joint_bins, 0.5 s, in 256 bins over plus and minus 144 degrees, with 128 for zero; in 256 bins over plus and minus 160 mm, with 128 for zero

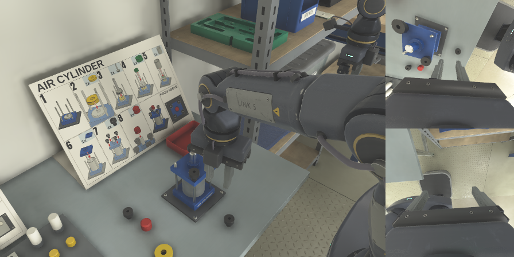R joints -33 -5 -20 110 -21 80 18, 329 -235 207, 0 0 -100, 0 -100 0, 110. L joints -5 13 4 104 -22 67 -58, 412 211 143, 1 -1 -100, -98 -21 0, 30. Torso joints 424. Base. Camera 141 588 650, 53 -58 -62, -74 -67 -1

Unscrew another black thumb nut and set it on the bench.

128 128 128 128 128 128 128 255 134 133 135 117 126 134 75 70 128 128 128 128
